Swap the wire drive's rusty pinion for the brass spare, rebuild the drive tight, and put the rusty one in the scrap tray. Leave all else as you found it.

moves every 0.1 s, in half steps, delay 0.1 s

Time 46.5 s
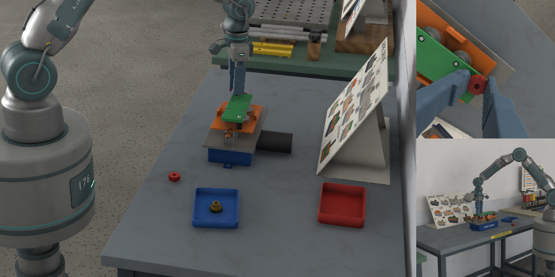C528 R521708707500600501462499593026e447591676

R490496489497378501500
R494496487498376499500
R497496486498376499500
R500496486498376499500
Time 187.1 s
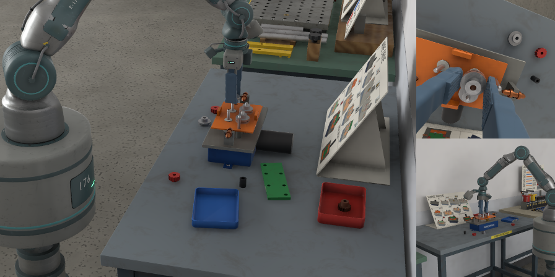C528 R521708699502600508522492597037e446588670

hold
R497498498497500501500
R497500498
R497504498
R497508498
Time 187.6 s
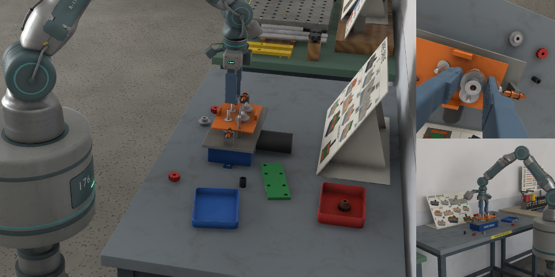C528 R521709698501600507522493597037e446589670

R497508498
R497508498
R497508498
R497508498
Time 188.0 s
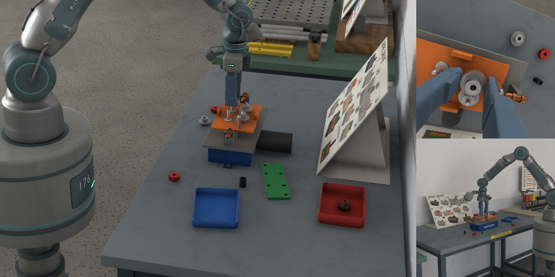C528 R520711698501600507522493597037e447589670

R497508498
R497508498
R497510498
R497510498
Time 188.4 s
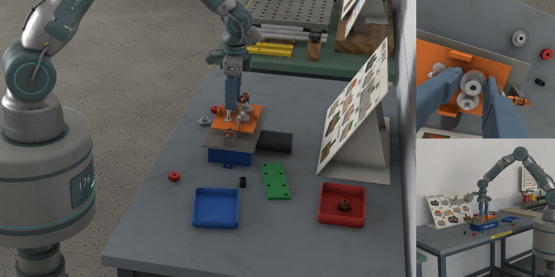C528 R520713698501600507522493597037e448590671

R497508498
R497508498
R497508498
R497508498
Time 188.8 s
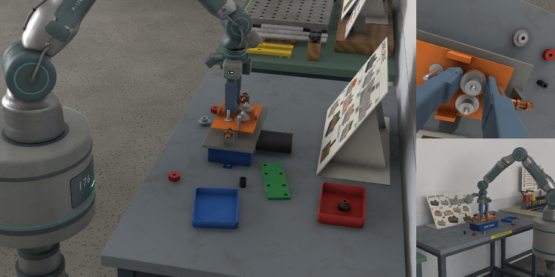C528 R520716698502600507522493597037e450591671

R497504498
R498496499
hold
hold
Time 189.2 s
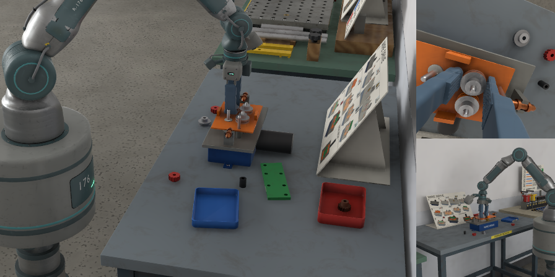C528 R521716698501600507522493597037e450592671

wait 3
R497496498500500500511
hold
hold
R497498498
hold
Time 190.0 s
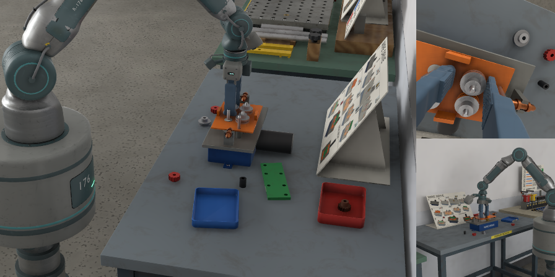C528 R521716698501600507522493597048e450591671

R497486501
R498470503
R497446505
R492426509
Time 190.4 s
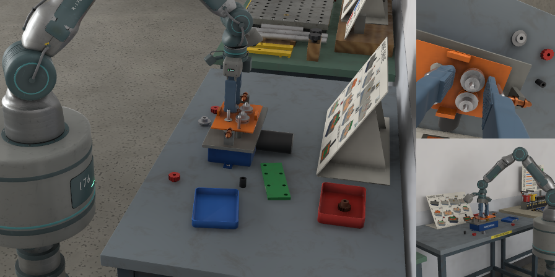C528 R520711699501600507522493597048e447589671

R477438528
R461478553501500498497
R450522570
R450546570
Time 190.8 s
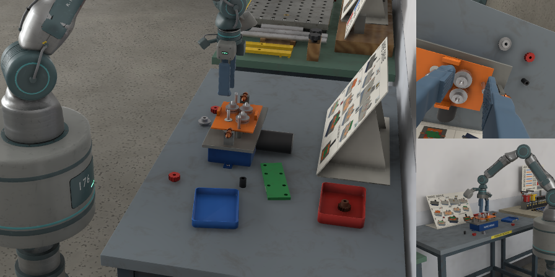C528 R514706709502600507522492597048e441586674

R452562562
R456572553
R462574547
R467574540
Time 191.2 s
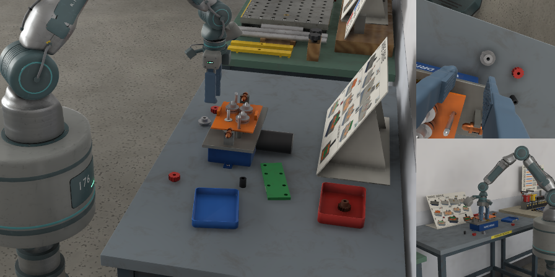C528 R505720720502600507522493597045e444591682

R475562531
R481546521
R488524511
R492508505
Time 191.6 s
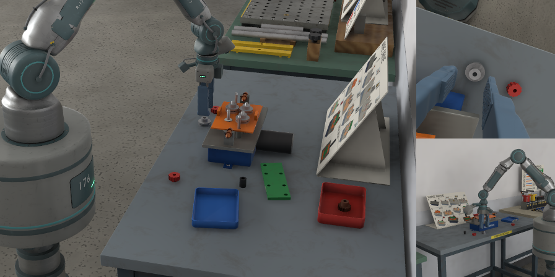C528 R501731726502600507522493597045e447595688

hold
hold
R498500499
R498516499
R498534499502500501500
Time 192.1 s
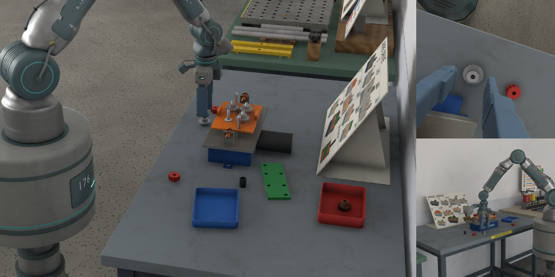C528 R501732726502600507522492597045e447596688

R498544499
R498540496
R496522495
R496506495
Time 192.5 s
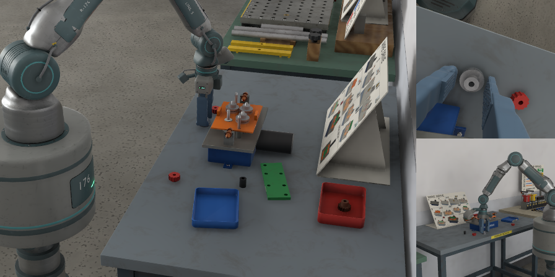C528 R501740725501600508522492597045e451600690

R496498495
hold
hold
R498496499500500500460
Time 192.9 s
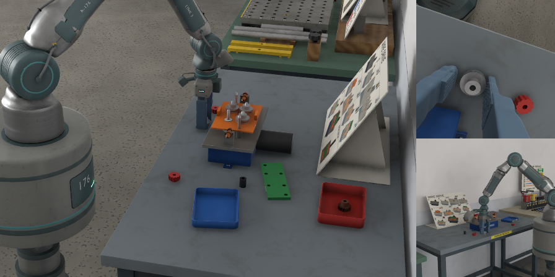C528 R501741725501600508522492597045e451600690

R498496499500500500460
R498496499500500500460
R498498499500500500490
R498494499500500500490
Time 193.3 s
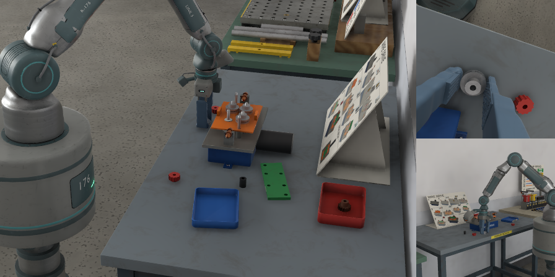C528 R501741725501600508522492597037e451600690

R498478499500500500490
R498462499
R497454498
R497458498
